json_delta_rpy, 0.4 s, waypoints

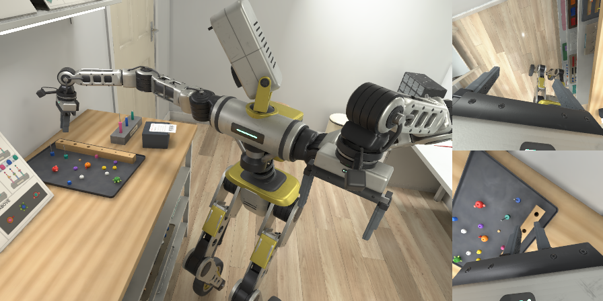R 294 -727 108, 19 -6 -98, -30 -95 0, 27. L 384 348 374, 0 0 -100, 0 -100 0, 110. Base. Camera 859 404 742, -72 -46 -52, -58 81 10

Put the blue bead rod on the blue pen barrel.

{"right": {"position": {"x": 64.5, "y": -1.7, "z": -24.0}, "rotation": {"roll": -1.3, "pitch": -3.3, "yaw": 2.2}}, "left": {"position": {"x": 0.0, "y": 0.0, "z": -0.1}}, "base": {"forward": -0.2, "left": 0.0, "turn_left": 0.0}}
